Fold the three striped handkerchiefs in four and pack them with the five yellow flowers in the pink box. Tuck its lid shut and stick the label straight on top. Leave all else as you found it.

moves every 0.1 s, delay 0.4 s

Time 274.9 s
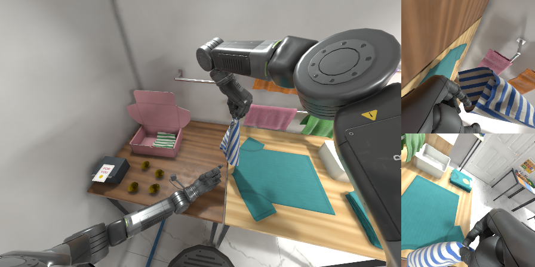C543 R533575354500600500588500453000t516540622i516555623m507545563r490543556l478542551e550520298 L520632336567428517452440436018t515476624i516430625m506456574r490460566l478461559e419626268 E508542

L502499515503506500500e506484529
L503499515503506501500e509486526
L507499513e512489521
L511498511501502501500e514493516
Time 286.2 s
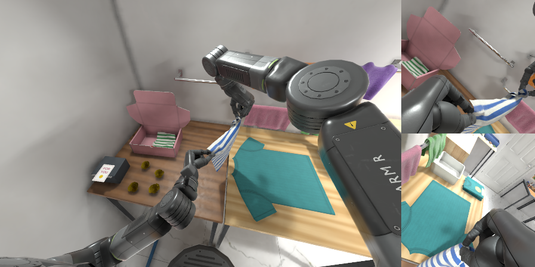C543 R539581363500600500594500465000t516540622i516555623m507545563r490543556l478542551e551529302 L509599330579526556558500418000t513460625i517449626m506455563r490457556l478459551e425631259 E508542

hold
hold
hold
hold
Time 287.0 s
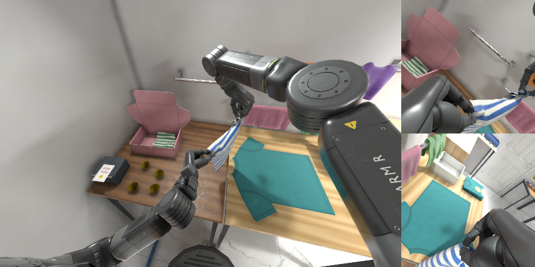C543 R539581363500600500594500465000t516540622i516555623m507545563r490543556l478542551e551529302 L509599330579526556558500418000t513460625i517449626m506455563r490457556l478459551e425631259 E508542

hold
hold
R501500498 L499496501501502500500
R501500498500499500500 L498494503501505498500
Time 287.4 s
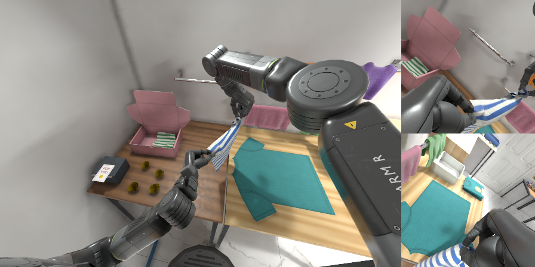C543 R539581363500600500594500465000t516540622i516555623m507545563r490543556l478542551e551529302 L509599330579526556558500418000t513460625i517449626m506455563r490457556l478459551e425631259 E508542

R502500498500498500500 L495490506502510497500
R502500497500498500500 L494488507502513495500
R503501496500498500500 L493485509503515495500e456475523
R503502496500498500500 L494485509503516494500e440450545
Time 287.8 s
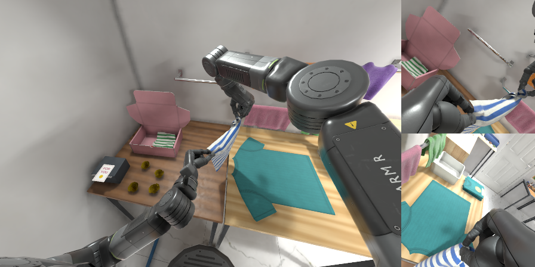C543 R539581362500600500594500465000t516540622i516555623m507545563r490543556l478542551e551529302 L509598330580525555557500417000t513460625i517449626m506455563r490457556l478459551e425631259 E508542

R503502497500497500500 L493485510503516494500e430425558
R503502497 L490487512502515494500e440420547
R503502496500498500500 L490487513502516495500e456434526
R504502495500498500500 L492487512502516495500e471454511
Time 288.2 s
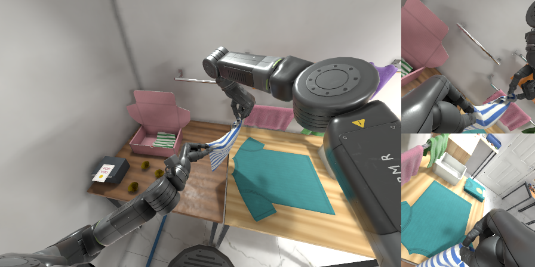C543 R540582362500600500595500468000t516540622i516555623m507545563r490543556l478542551e554528302 L507593333590518540541499409000t513459625i517449626m506455563r490457556l478459551e413625265 E508542

R504502495500497501500 L494486511501516495500e480466505
R504502495500496501500 L495487512500516494500e486473504
R504503495500496500500 L495486514500516494500e490478504
R504503495500497500500 L495488514500517494500e495485504
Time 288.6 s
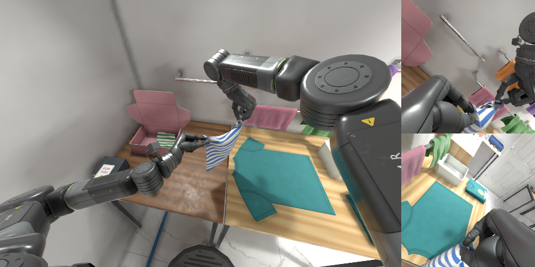C544 R541583360500600500596500471000t516540622i516555623m507545563r490543556l478542551e557527301 L505588337597509521521500402000t513459625i517449626m506455563r490457556l478459551e391597282 E508542

R503503495500497500500 L495487514500517494500
R503503495500497500500 L495487514499516495500
R504504495500496500500 L496487514499515495500
R504503495500497500500 L497488513500514495500e512511508
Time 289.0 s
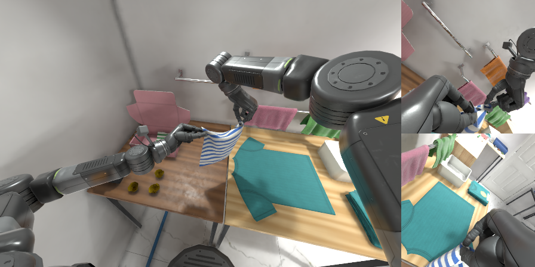C544 R542584359500600500597500476000t516540622i516555623m507545563r490543556l478542551e560526301 L502583342600501499499499400000t513459625i517449626m506455563r490457556l478459551e384586285 E508542

R504502496500497500500 L498491511500512495500e513514507
R502502496 L499494508500509497500e511511506
L500495503500505498500
R501499498
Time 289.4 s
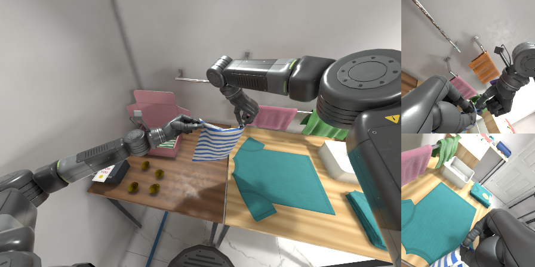C544 R543586358500600500598500480000t516540622i516555623m507545563r490543556l478542551e563525300 L500578347597493478478499403000t513459625i517448626m506455563r490457556l478459551e385585287 E508542

L501499498
hold
L501499499
hold
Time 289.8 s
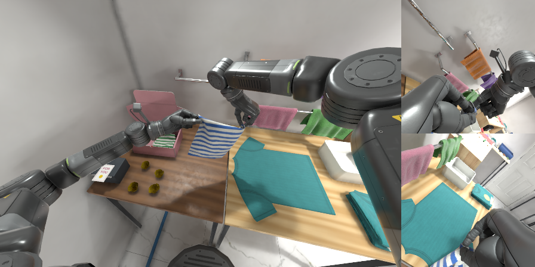C544 R543587357500600500598500482000t516540622i516555623m507545563r490543556l478542551e565525300 L499576349594489467467500405000t513459625i517448626m506455563r490457556l478459551e389589289 E508542

hold
hold
hold
hold
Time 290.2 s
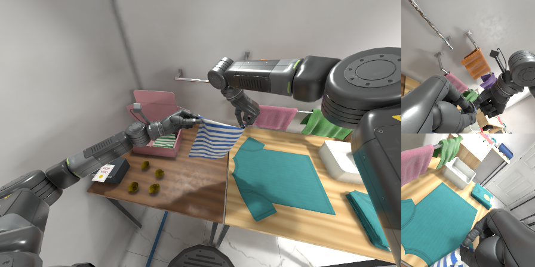C544 R543587357500600500598500482000t516540622i516555623m507545563r490543556l478542551e565525300 L499576349594489468467500405000t513459625i517448626m506455563r490457556l478459551e390589289 E508542

hold
hold
hold
hold
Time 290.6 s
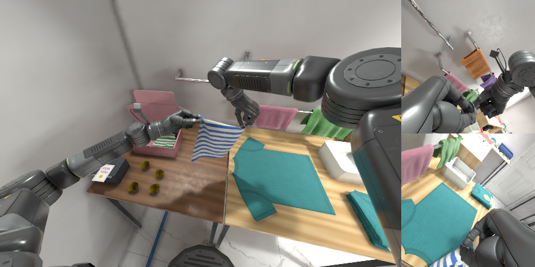C544 R543587357500600500598500482000t516540622i516555623m507545563r490543556l478542551e565525300 L499576349594489468467500405000t513459625i517448626m506455563r490457556l478459551e390589289 E508542

hold
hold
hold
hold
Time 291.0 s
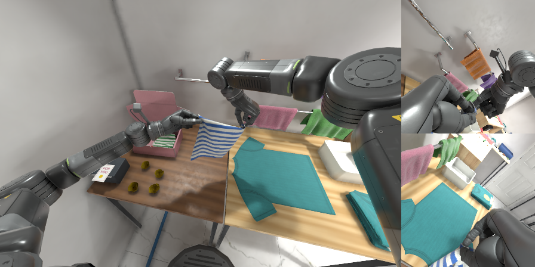C544 R543587357500600500598500482000t516540622i516555623m507545563r490543556l478542551e565525300 L499576349594489468467500405000t513459625i517448626m506455563r490457556l478459551e390589289 E508542

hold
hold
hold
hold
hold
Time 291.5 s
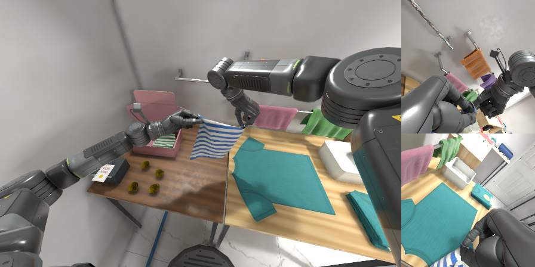C544 R543587357500600500598500482000t516540622i516555623m507545563r490543556l478542551e565525300 L499576349594489468467500405000t513459625i517448626m506455563r490457556l478459551e390589289 E508542

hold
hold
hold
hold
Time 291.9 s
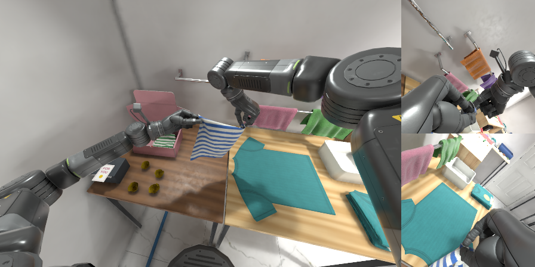C544 R543587357500600500598500482000t516540622i516555623m507545563r490543556l478542551e565525300 L499576349594489468467500405000t513459625i517448626m506455563r490457556l478459551e390589289 E508542

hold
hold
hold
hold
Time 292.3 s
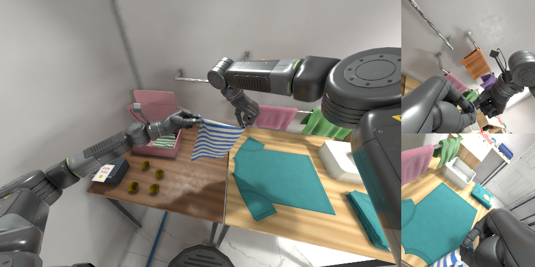C544 R543587357500600500598500482000t516540622i516555623m507545563r490543556l478542551e565525300 L499576349594489468467500405000t513459625i517448626m506455563r490457556l478459551e390589289 E508542

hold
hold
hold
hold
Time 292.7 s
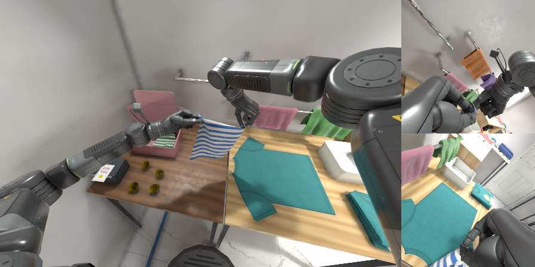C544 R543587357500600500598500482000t516540622i516555623m507545563r490543556l478542551e565525300 L499576349594489468467500405000t513459625i517448626m506455563r490457556l478459551e390589289 E508542

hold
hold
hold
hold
R500500498502497500500 L501498499501500502500
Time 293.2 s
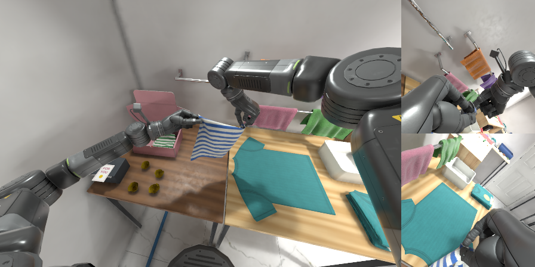C544 R543587357500600500598500482000t516540622i516555623m507545563r490543556l478542551e565525300 L499576349594489468467500405000t513459625i517448626m506455563r490457556l478459551e390589289 E508542

R500502497504495500500 L500498499501499505500
R499504496506491501500 L500497500502499507500e495487503
R498505495508489501500 L500497500503499509500e495486503
R497506494509487501500 L500497501504499510500
R496507494510487500500 L499496501504499511500
R496508494510486501500 L499496501503499512500
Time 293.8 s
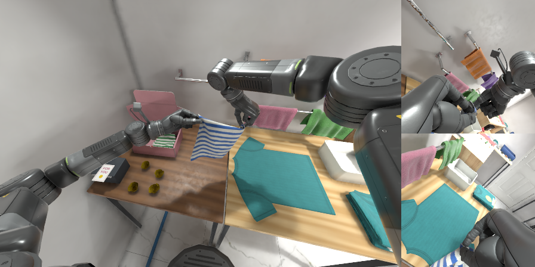C544 R543587356500600502599500485000t516540622i516555623m507545563r490543556l478542551e566524299 L499576349594492468468500405000t513459625i517448626m506455563r490457556l478459551e389587289 E508542

R495508495510486501500 L499496501503499512500
R495508495510487501500 L499496501504499511500
R494509494510487501500e514504498 L499496501504499511500
R495509494510487502500e519511499 L499497501504499512500e498474505
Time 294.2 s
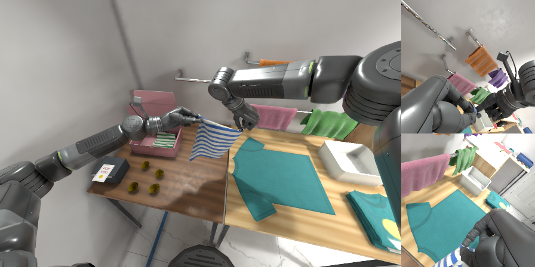C544 R542590356498599514600501502000t516540622i516555623m507545563r490543556l478542551e572521297 L499576350595505469469500405000t513459625i517448626m506455563r490457556l478459551e387580291 E508542

R494510495509487503500e520511498 L499496502503499513500
R494511495509487504500 L500497501503498513500
R493510495510487505500 L499495502504498513500
R492511494510487505500t500503499 L499496501504498513500
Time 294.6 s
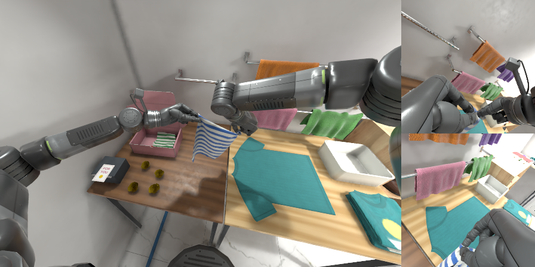C544 R539594354494596526598501520000t516540622i516555623m507545563r490543556l478542551e578521296 L498575351593521471470500405000t513459625i517448626m506455563r490457556l478459551e385568293 E508542

R491512495510487505500e516515499 L499496502503498513500
R491512496509487505500e517523500 L500497502503498512500
R491512496509488505500e518527500 L500497502503499512500
R493509496508491504500e514524500 L500497501503499510500
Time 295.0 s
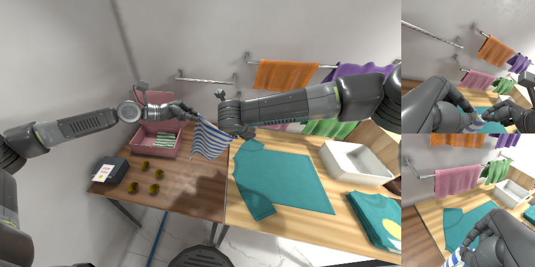C544 R536598353484592537593501538000t516540622i516555623m507545563r490543556l478542551e585524295 L497575352589538474472500404000t513459625i517448626m506455563r490457556l478459551e384557295 E508542

R495506497506493503500e512519499 L500496501502499507500
R497502498e505511500 L500497500501499504500
L500499499
R500499499
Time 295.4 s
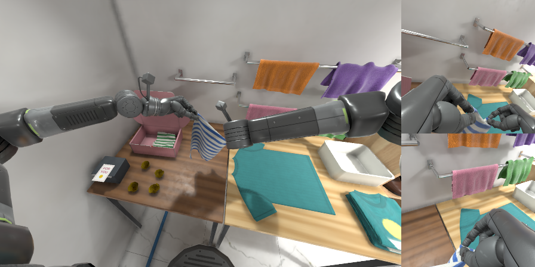C544 R531603352471585544585501553000t516540622i516555623m507545563r490543556l478542551e591532294 L496575354582553478475500403000t513459625i517448626m506455563r490457556l478459551e385549297 E508542

hold
hold
hold
hold
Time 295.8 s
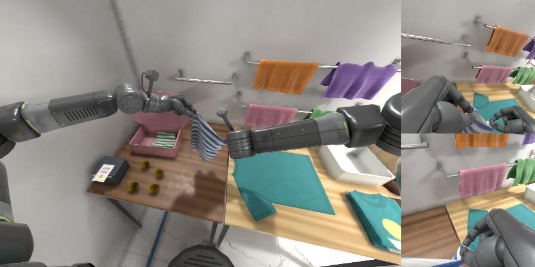C544 R529605352466582546581500559000t516540622i516555623m507545563r490543556l478542551e594537294 L496574355578559481476500403000t513459625i517448626m506455563r490457556l478459551e386546297 E508542

L502499498
hold
hold
L501498498
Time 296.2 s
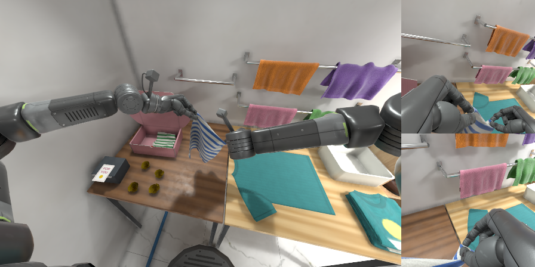C544 R529605352466582546581500559000t516540622i516555623m507545563r490543556l478542551e594537294 L496575355578559480476500403000t513459625i517448626m506455563r490457556l478459551e386546297 E508542

hold
hold
hold
hold
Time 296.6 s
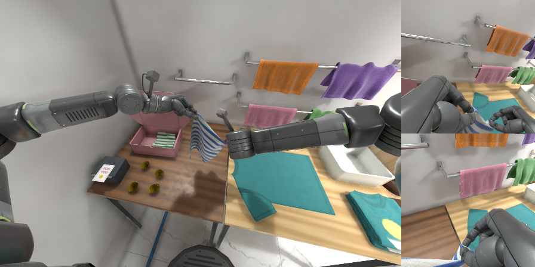C544 R529605352466582546581500558000t516540622i516555623m507545563r490543556l478542551e594537294 L496575354578559480476500403000t513459625i517448626m506455563r490457556l478459551e386546297 E508542

hold
R502499499501500500500t500501500i500499500m500500501
R502498498t500493501i500506501m500500502r500500503l500499501e505507499
R503498498501500501500t500484502i499514502m500500506r501497505l501498504e508511498
R504498498501500501500t499482502i498516502m500499506r500498505l501498505e510511497
R505497499502500501500e508509497
R504497498502500501500m499500503r500500502e508509497
R503497499502500501500i500502500r500500502l500500502e507511498
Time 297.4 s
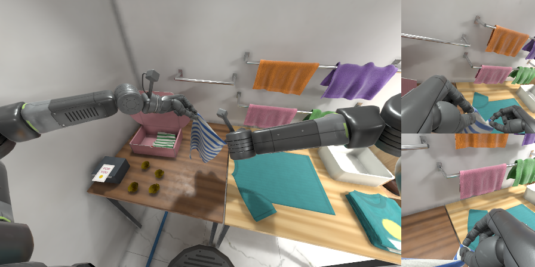C544 R530605352466582547581500559000t516539622i516556624m507545564r490543557l478542551e595538294 L496574354578559480476500403000t513459625i517448626m506455563r490457556l478459551e386546297 E508542

R503498499m500500502r500500502e506510498
Rm500500502r500500502l500500502e503507499
Rm500500502r500500502
Rm500500502r500500502l500500501
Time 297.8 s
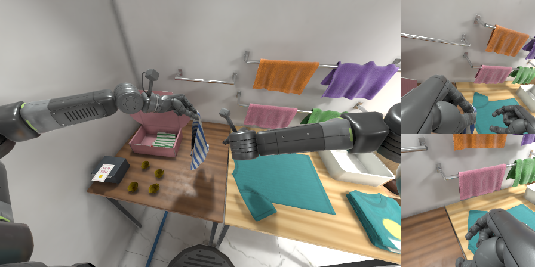C544 R531603352465580548581500559021t515522624i515572626m507544570r490541562l479540556e598541293 L496574354578559480476500403000t513459625i517448626m506455563r490457556l478459551e386546297 E508542

hold
hold
Rm500500501l501499501
hold
